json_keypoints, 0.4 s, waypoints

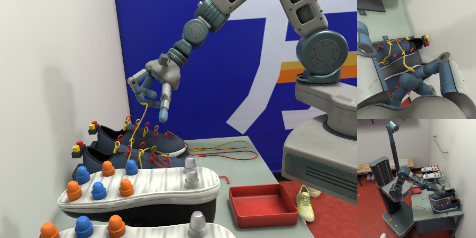R 525 312 204, 21 69 -69, 98 -19 12, 84, tips 0 -126 136, 8 0 129, 0 -24 98, -8 0 129. Base. Camera -122 708 433, 72 -60 -34, -66 -75 -7
{"arm": {"points": [499.4, 229.8, 287.5, 474.6, 321.9, 198.1, 575.7, 302.5, 210.1], "thumb": [0.0, -126.3, 135.6], "index": [8.0, 0.0, 129.4], "middle": [0.0, -23.7, 98.4], "ring": [-7.7, 0.0, 129.4]}, "base": [0.0, 0.0, 0.000]}

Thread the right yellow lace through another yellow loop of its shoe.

{"arm": {"points": [466.9, 197.2, 395.0, 455.5, 263.4, 282.8, 553.6, 237.9, 306.0], "thumb": [0.0, -125.7, 135.5], "index": [1.5, 0.0, 123.9], "middle": [0.0, -23.8, 98.2], "ring": [-1.3, 0.0, 123.5]}}
